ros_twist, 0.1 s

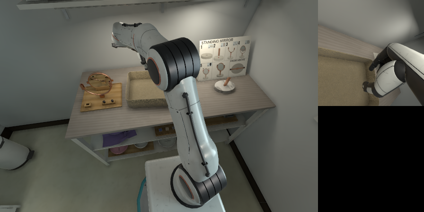R 717 74 999, -15 -26 -95, 78 -63 5, 24, tips 22 35 176, 22 99 178, 9 62 105, -14 57 94, -31 55 85. Base. Camera 15 145 1526, 59 -10 -80, -16 -99 0

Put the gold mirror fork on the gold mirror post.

twist: {linear: {x: -0.003, y: 0.238, z: -0.020}, angular: {x: -0.02, y: -0.04, z: 0.49}}
gripper: {position: 0.024}
thumb: {thumb_x: 0.000, thumb_y: 0.000, thumb_z: 0.000}
index: {index_x: 0.000, index_y: 0.000, index_z: 0.000}
middle: {middle_x: 0.000, middle_y: 0.000, middle_z: 0.000}
ring: {ring_x: 0.000, ring_y: 0.000, ring_z: 0.000}
little: {little_x: 0.000, little_y: 0.000, little_z: 0.000}
cmd_vel: {linear: {x: 0.000, y: 0.000}, angular: {z: 0.00}}
